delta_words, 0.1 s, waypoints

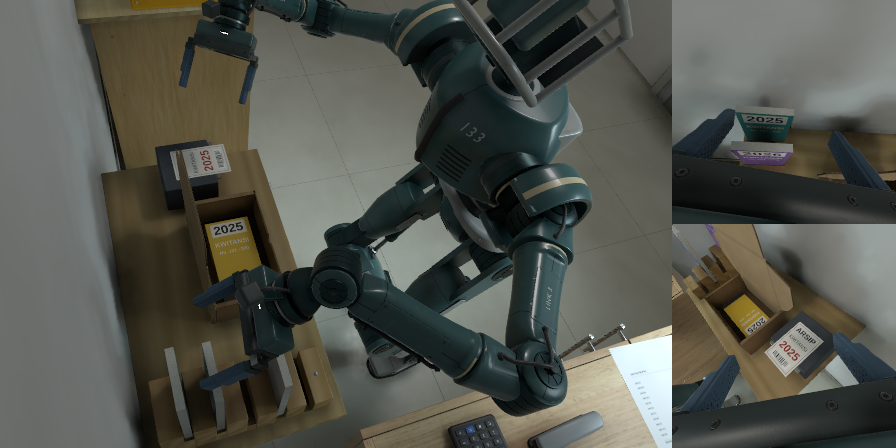R -111 813 806, -17 65 -74, -97 0 22, 110. L -55 741 268, -75 63 -20, -21 7 98, 110. Base. Camera 1036, 14 84 53, 99 -16 0

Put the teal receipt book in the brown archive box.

R right 0 tipaway 0 L left 12 down 25 near 29 tipaway 2 ccw 7 tipleft 5 B500500500
